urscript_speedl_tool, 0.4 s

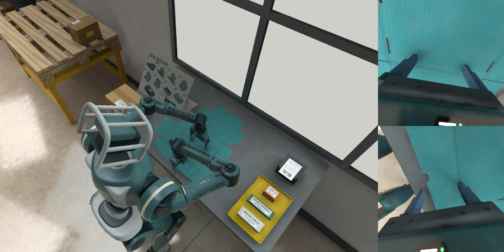R -53 1212 667, 4 100 5, 70 -6 71, 79. L 56 1219 824, 0 100 0, -71 0 71, 110. Base. Camera 1234, 0 79 61, 100 1 0

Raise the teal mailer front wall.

speedl(in_tool([-0.002, 0.017, 0.025, 0.00, 0.00, 0.00]), a=5) # right
rq_move(71) # right
speedl(in_tool([0.000, 0.000, 0.000, 0.00, 0.00, 0.00]), a=5) # left
rq_move(0) # left
set_base([0.000, 0.000, 0.000])
